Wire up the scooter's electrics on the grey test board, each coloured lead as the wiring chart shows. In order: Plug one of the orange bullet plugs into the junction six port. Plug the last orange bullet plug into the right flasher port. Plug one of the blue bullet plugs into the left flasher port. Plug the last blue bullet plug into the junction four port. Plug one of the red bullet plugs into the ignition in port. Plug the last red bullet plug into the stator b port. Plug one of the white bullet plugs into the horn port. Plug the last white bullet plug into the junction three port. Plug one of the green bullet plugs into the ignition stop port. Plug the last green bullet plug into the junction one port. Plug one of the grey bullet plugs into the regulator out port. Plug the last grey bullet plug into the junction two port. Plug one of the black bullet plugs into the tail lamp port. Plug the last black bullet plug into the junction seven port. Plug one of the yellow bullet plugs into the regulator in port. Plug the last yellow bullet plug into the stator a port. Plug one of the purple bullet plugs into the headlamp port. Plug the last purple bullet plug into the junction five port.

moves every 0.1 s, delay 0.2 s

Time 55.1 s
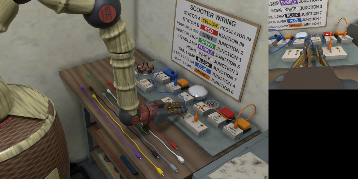C534 R549684486580531552554503416017e474560440

R501495502497500500500
R499497501
hold
hold
R499498500500500500483
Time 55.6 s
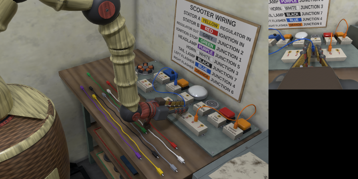C534 R550682486579533551554500416017e474558441

hold
hold
hold
hold
hold
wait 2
